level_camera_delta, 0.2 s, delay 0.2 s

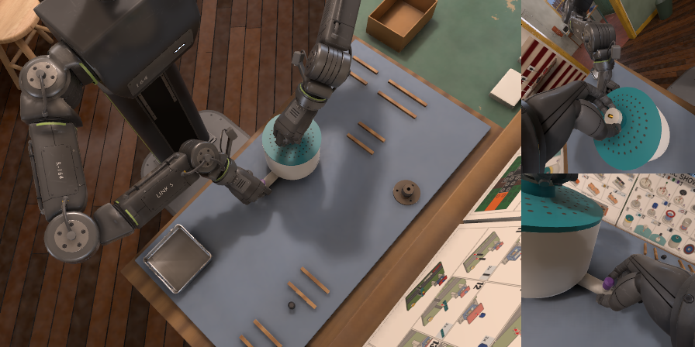R -104 1025 376, 24 94 25, 72 0 -69, 9, tips 13 24 104, 14 54 105, 6 37 53, -9 36 47, -18 35 42. L -29 904 451, 2 100 1, 76 -2 65, 22, tips 13 -19 104, 21 -54 105, 5 -53 105, -8 -33 50, -18 -34 45. Base. Camera 1904, -10 92 37, 99 11 0

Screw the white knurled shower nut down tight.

R500501499500500500491t501515496i502485495m500500500r500500500l500500500 L498500502500594502486t500486496i498510497m500507497r500499498l500499498 B500500500
